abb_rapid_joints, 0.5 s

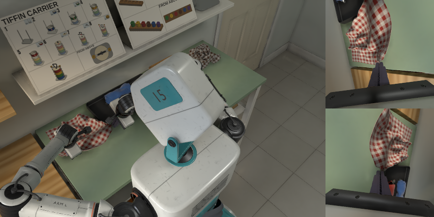R joints 101 22 -104 102 -109 72 -2, 537 -44 878, 45 4 -89, 89 -5 45, 2. L joints 107 44 -113 106 -103 65 -23, 552 201 873, 41 -1 -91, -91 -1 -41, 2. Torso joints 290. Base. Camera -255 375 1942, 50 -46 -74, -67 -74 0
T_ROB_R: MoveAbsJ [101.1,21.8,-104.1,102.1,-109.1,72.1,-2.5], vmax, fine, tool0;
T_ROB_R: g_MoveTo 2.3;
T_ROB_L: MoveAbsJ [107.2,44.1,-112.9,106.3,-103.4,64.5,-23.5], vmax, fine, tool0;
T_ROB_L: g_MoveTo 2.2;
Set_torso [289.9];
Set_base [0.0,0.0,0.0];

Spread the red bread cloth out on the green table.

T_ROB_R: MoveAbsJ [109.7,24.2,-103.0,115.4,-110.2,80.0,6.0], vmax, fine, tool0;
T_ROB_R: g_MoveTo 0.0;
T_ROB_L: MoveAbsJ [116.0,50.6,-112.7,124.0,-110.7,68.8,-13.3], vmax, fine, tool0;
T_ROB_L: g_MoveTo 0.0;
